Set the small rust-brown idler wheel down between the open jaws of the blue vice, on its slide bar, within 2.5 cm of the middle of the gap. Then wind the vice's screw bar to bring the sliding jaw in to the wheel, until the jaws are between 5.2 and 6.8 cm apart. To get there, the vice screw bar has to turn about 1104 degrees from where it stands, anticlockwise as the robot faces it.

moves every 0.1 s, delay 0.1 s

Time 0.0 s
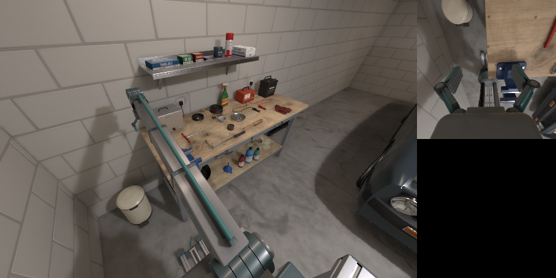C539 R398636447500600500582500558096e412585428

hold
R510501503501501501500
R525503507503502502500
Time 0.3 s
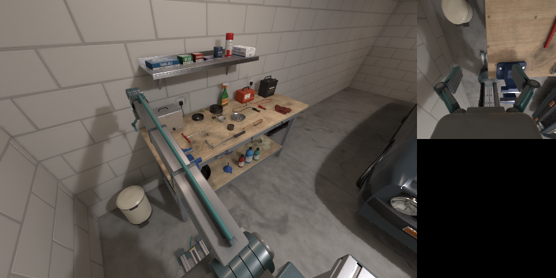C539 R398636447500600500582500558096e412585427

R543505513505503503500
R556507517506504504500
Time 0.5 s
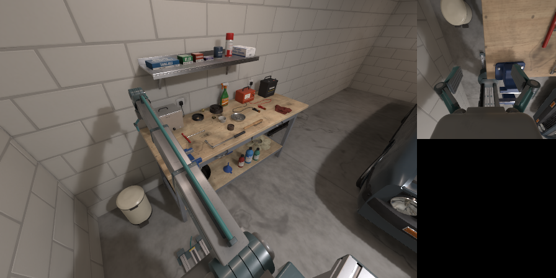C539 R402637449499600502583500557096e415585428

R564508521507505504500
R567509523506506504500
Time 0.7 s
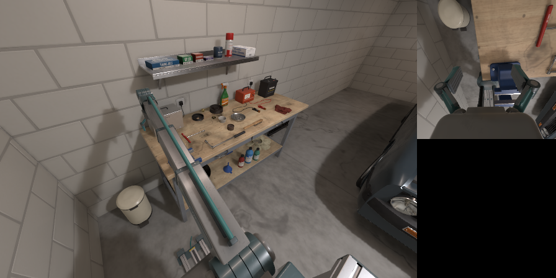C539 R409637451497600504583500555096e424586428

R567509525506506504500
R567510526506506503500
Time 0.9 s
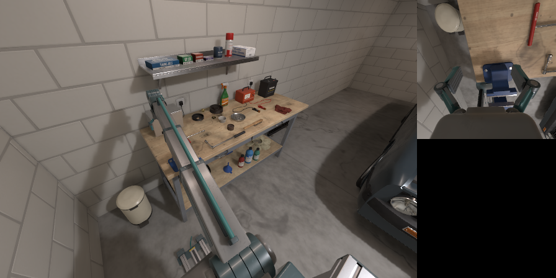C539 R420639455495600508585500552096e435588429

R567510527505506502500
R567510528505506502500
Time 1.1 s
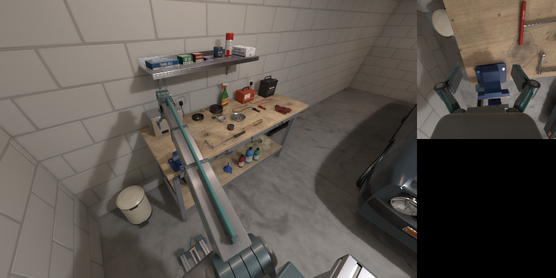C539 R434641460492599513587500549096e446589431

R566509529504506501500
R565510530504506501500
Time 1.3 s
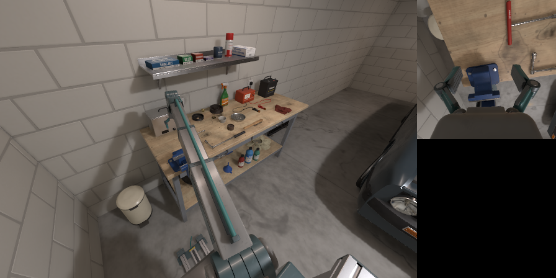C539 R446643465492598515589500546096e457591433

R565510530502506501500
R565511530502506501500
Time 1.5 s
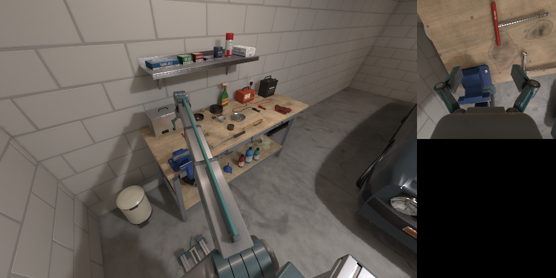C539 R454644469492598517590500543096e467593436

R565511531501506500500
R564512532501506500500
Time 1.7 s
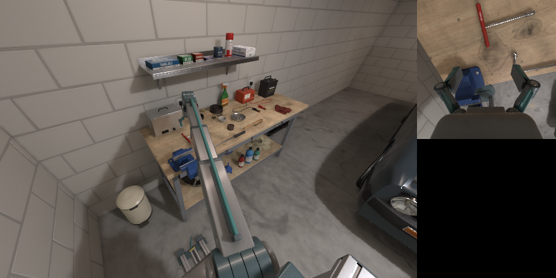C539 R468646475491598519592501539096e476594440

R564512533500506499500
R564513533500506500500
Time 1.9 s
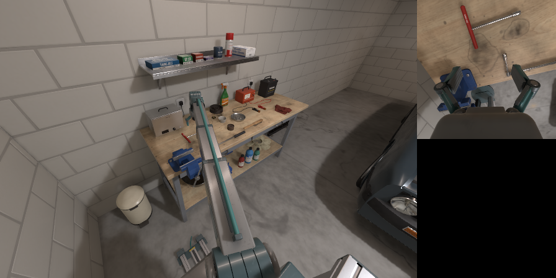C539 R478648481492598519593501536096e486596445

R563513533500506499500
R563514533500506500500
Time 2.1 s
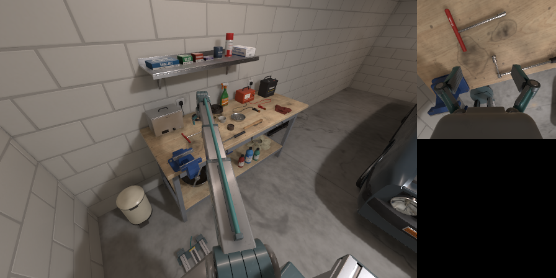C539 R489650487493598519594501533096e495598450

R562514534500506499500
R563514535501506500500
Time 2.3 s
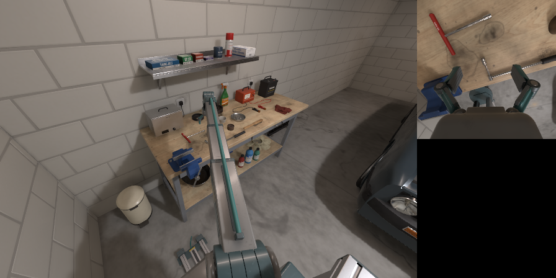C539 R500653492493598519596501530096e503600455

R562515535501506500500
R562516534500506500500
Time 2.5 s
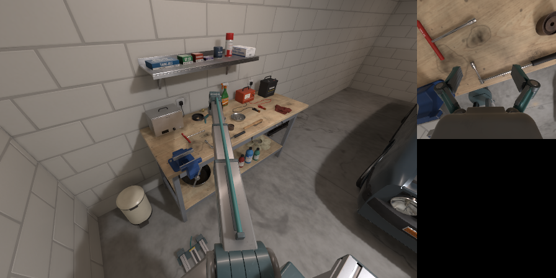C539 R507654497494598520596500527096e512602461

R561518535500506499500
R560519535500506499500
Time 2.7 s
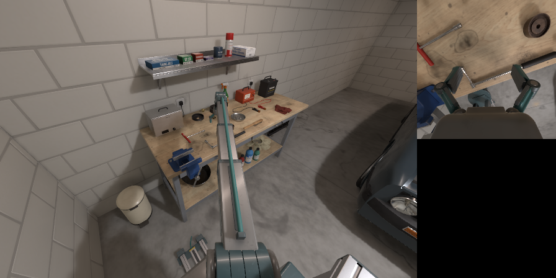C539 R521658504495598520597501523096e521604467

R559521536500506499500
R558523536500506500500
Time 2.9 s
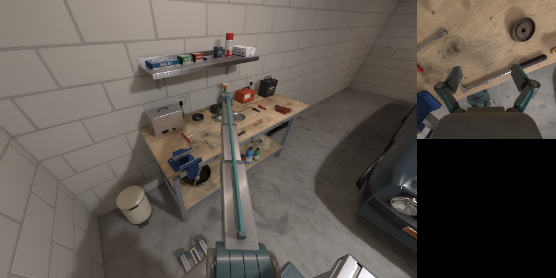C539 R531661510496598520598500520096e530607473

R556526536500505500500
R553530536
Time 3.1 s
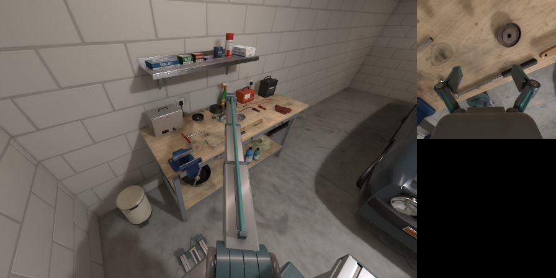C539 R540665517496598520599500516096e538610479

R541531531501502500500
R528530525
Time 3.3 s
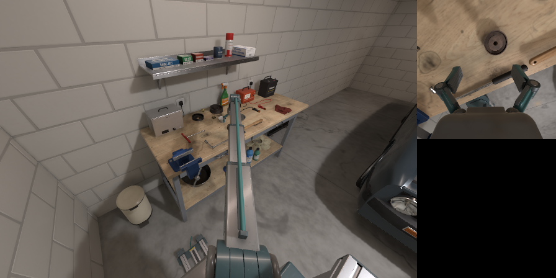C539 R549670523497598520599500515096e546614485

R513522516
R505512508
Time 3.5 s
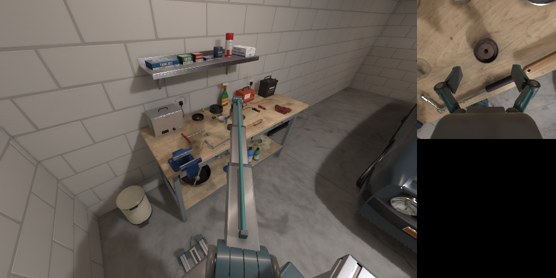C539 R553675527497598521599501514096e552619489

hold
hold
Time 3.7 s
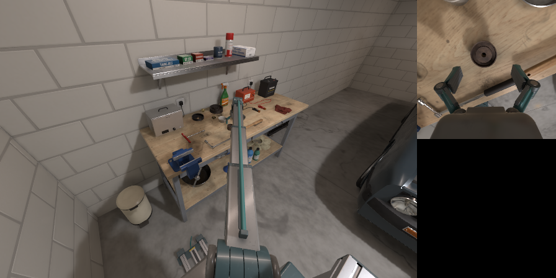C539 R554677528497598521599500514096e553622491

R500500500
R500500500
R499502501
R497511503
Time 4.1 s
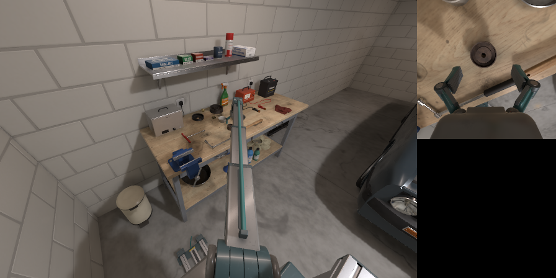C539 R554677528497598521599500514096e553622491

R494520505499500499500
R493527507
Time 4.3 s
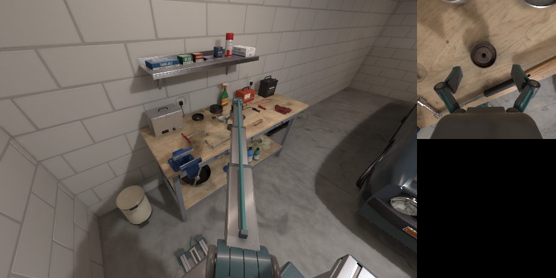C539 R554678528497598521599500514096e552623492

R494527509499500499493
R496523508500500500500
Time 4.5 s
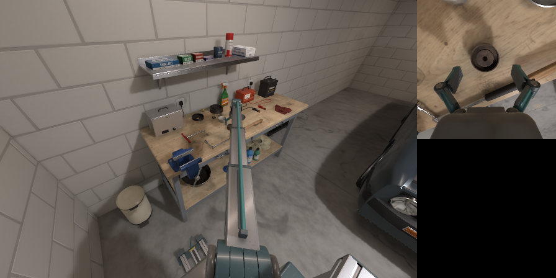C539 R553682529497598520599500514096e551627493

R497518507500500500491
R498513506
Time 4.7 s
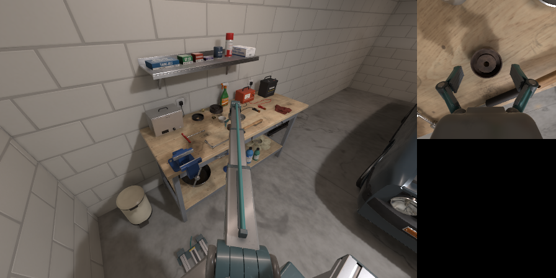C539 R552687531498598520599500514089e550631495

R499510504
hold
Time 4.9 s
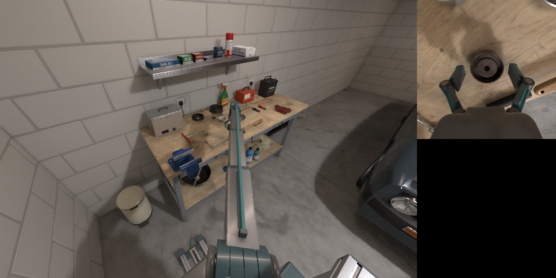C539 R552689532498598520599500514086e550633496

R500503501
R500501500500500500461
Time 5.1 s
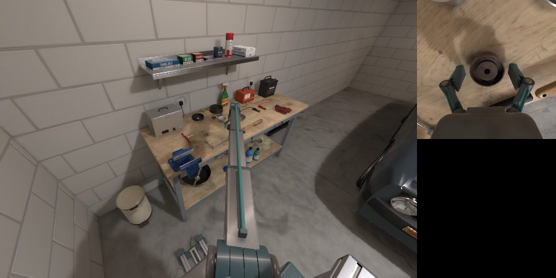C539 R552691533498598520599500514086e550634496

hold
R500500500
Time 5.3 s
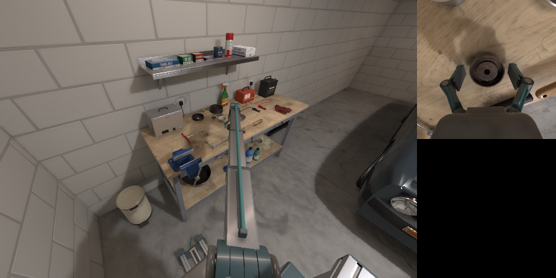C539 R552691533498598520599500514082e550634497

hold
hold
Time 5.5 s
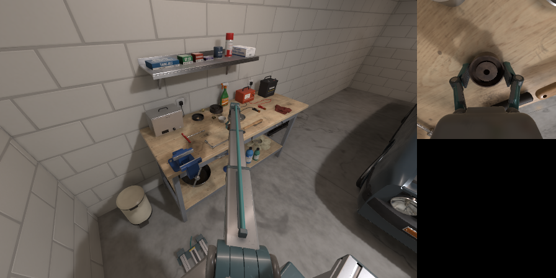C539 R552691533498598520599499514064e550634496

hold
hold
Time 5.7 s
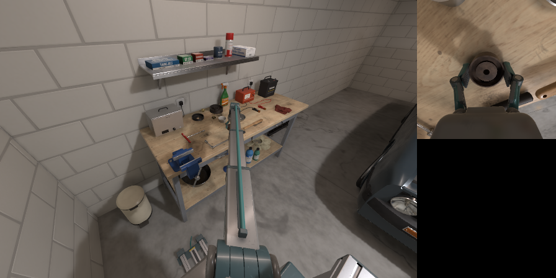C539 R552691533498598520599499514064e550634496

hold
R499488499
R497475497
R494458490
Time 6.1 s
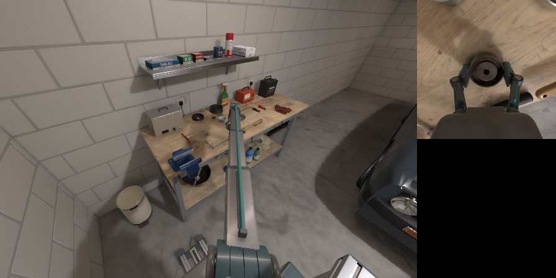C539 R552691533498598520599499514064e550634496

R489448482
R484445474
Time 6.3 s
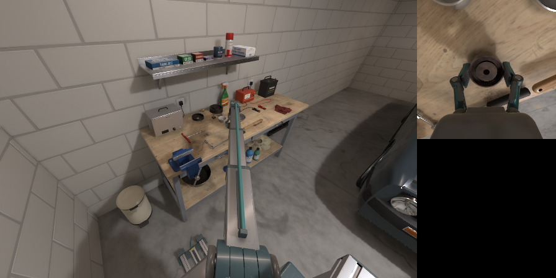C539 R551685532498598520599500514064e549629495

R479448467
R475453461
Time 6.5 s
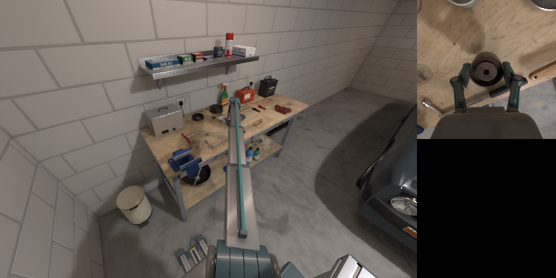C539 R548675528498598520599500514064e547620491

R473459456
R471464453500499501500
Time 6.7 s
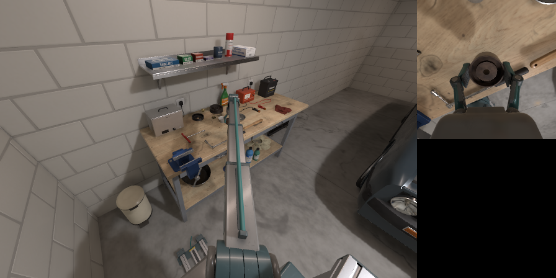C539 R545667522498598520599499514064e543613485

R470468453
R473474459
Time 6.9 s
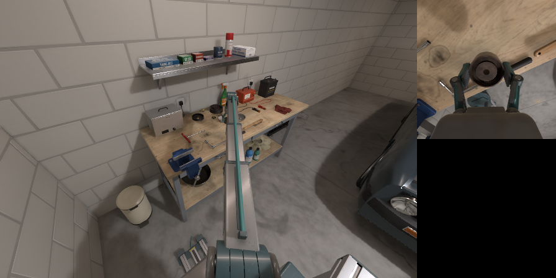C539 R540661514498598520599500514064e539607477

R479480466
R487488479
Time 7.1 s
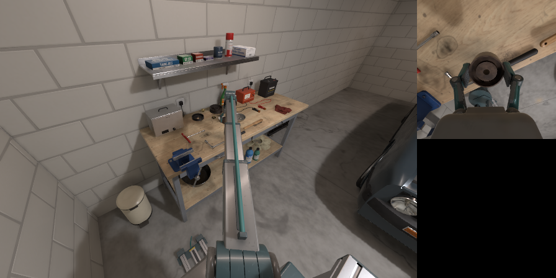C539 R535656506497598520599500515064e535603470

hold
hold
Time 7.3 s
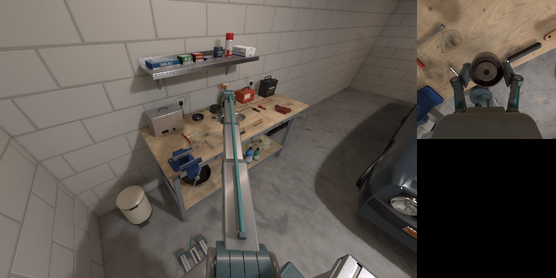C539 R533654502497598520599500515064e533601465

hold
hold
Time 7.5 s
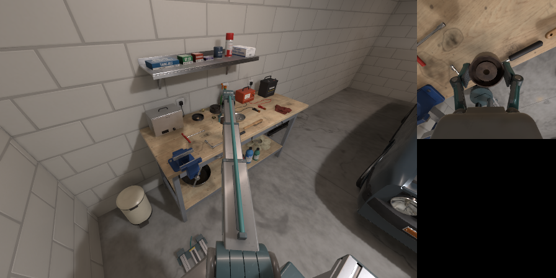C539 R532653501497598520599500515064e532601464

hold
R500499500501500500500 B497500502
B490500509
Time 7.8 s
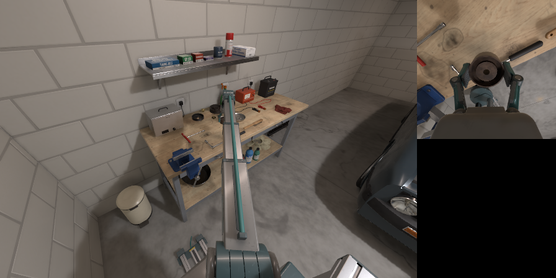C539 R532653501497598520599500515064e532601465

B479500519
B467500529
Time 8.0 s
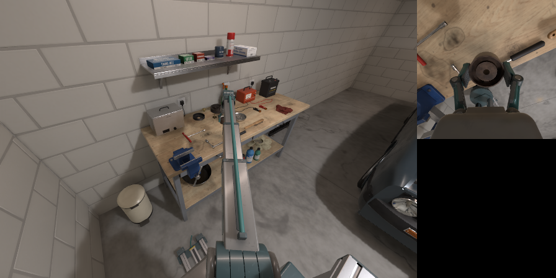C539 R532654501497598521599500515064e534601465

B456500537
B447502545
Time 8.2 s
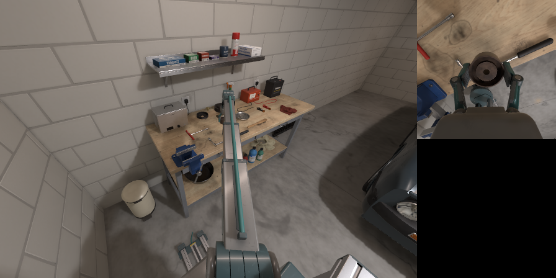C539 R532654501497598521599500515064e534601466

B440505551
B435507556
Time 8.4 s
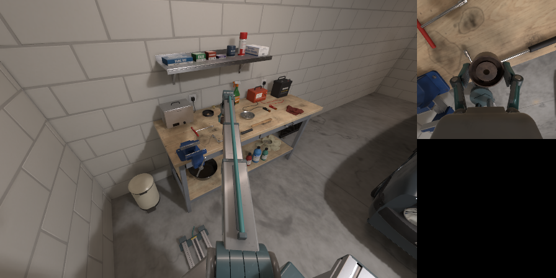C539 R532654501497598521599500515064e535601467

B432509558
B432512558
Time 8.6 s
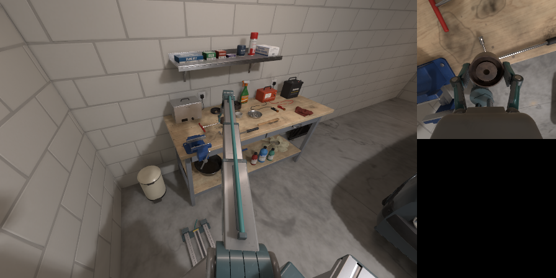C539 R532653501497598521599500515064e533601464

B434515557
B439517554
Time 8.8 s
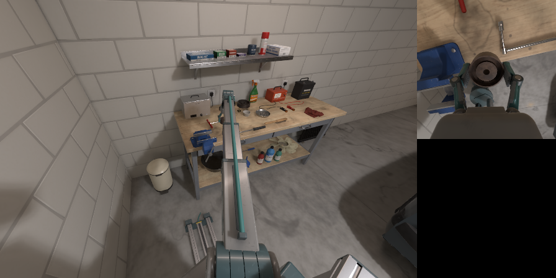C539 R532653501497598521599500515064e535601468

B446517549
B454516542
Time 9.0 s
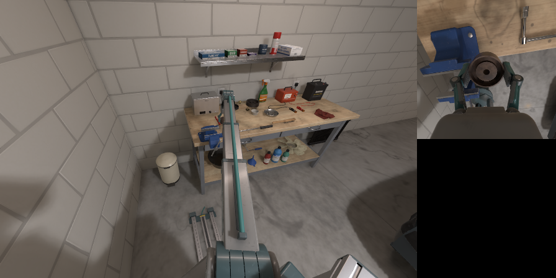C539 R531653501497598521599500515064e532601465

B463515534
B473512525
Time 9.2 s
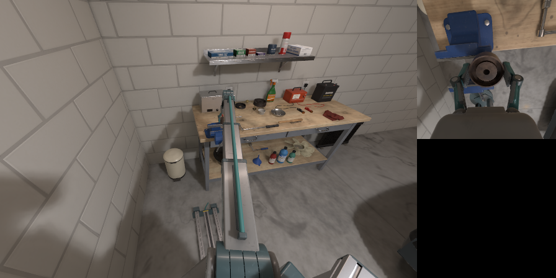C539 R531653501497598521599500515064e534601467

B484507515
hold
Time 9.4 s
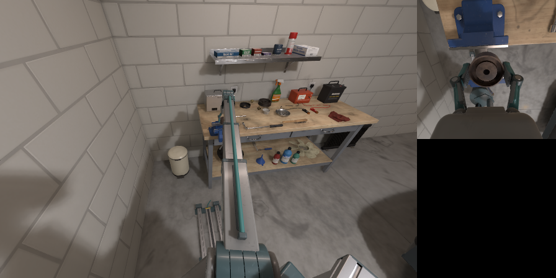C539 R532653501497598521599500515064e533601466

hold
hold
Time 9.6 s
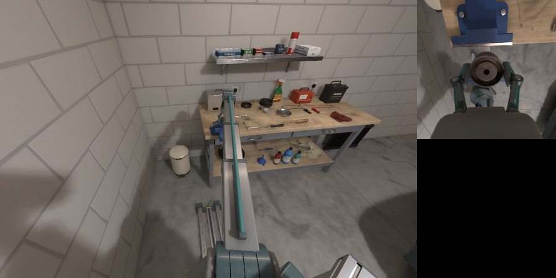C539 R532653501497598521599500515064e532601464

hold
hold
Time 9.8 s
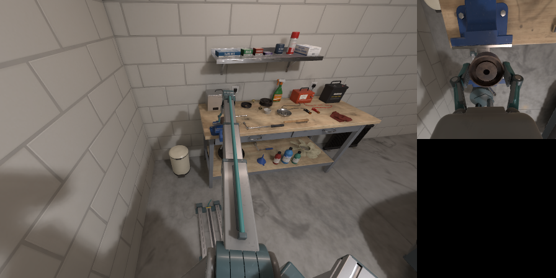C539 R532653501497598521599500515064e532601464

hold
hold
R495508498
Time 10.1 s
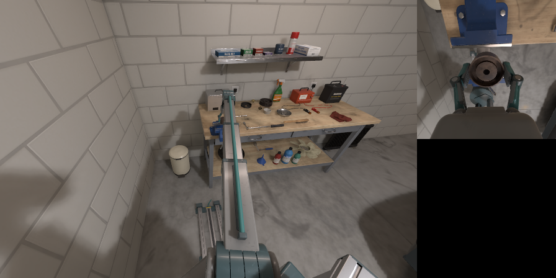C539 R532653501497598521599500515064e532601464

R491518497500499500500
R491529497
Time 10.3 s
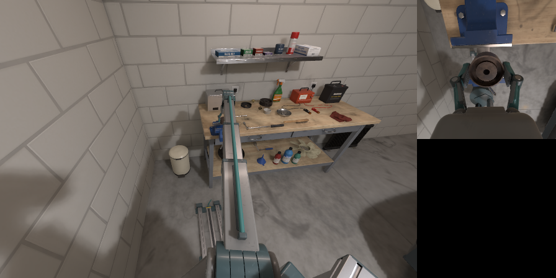C539 R531654501497598521599500515064e532601464

R495533499
R499534499
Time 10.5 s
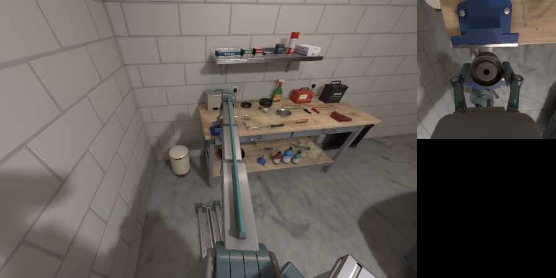C539 R529658500497598521599500515064e530605464

R500532500
R500527500
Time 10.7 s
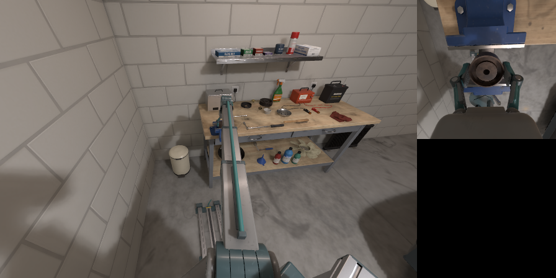C539 R529664500497598521599500515064e530611464

R500521500
R500516499
